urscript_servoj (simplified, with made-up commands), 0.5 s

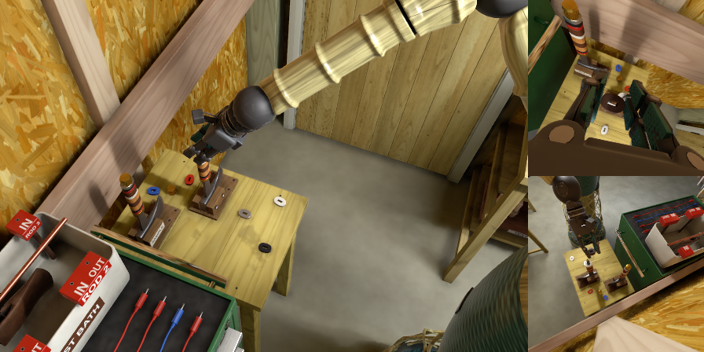R joints 137 7 38 98 105 26 57, 852 86 310, 55 24 -80, 39 -92 0, 35. Torso joints 559. Camera 285 525 1215, 36 -43 -82, -76 -65 0
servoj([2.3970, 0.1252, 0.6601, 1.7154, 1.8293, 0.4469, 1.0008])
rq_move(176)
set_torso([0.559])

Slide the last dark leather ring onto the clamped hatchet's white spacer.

servoj([2.3500, 0.1820, 0.6945, 1.6424, 1.8715, 0.4977, 0.8713])
rq_move(187)
